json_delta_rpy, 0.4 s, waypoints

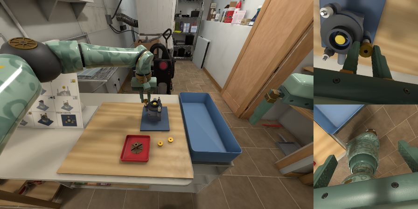R 382 -267 285, 0 0 -100, -32 -95 0, 110. L 590 140 155, 1 0 -100, -16 99 0, 22. Camera 178 14 493, 75 12 -65, 16 -99 0

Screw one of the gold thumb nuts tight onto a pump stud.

{"right": {"position": {"x": 0.0, "y": -0.2, "z": 0.0}}, "left": {"position": {"x": -0.4, "y": -0.2, "z": 0.4}, "grip": 0.34}}
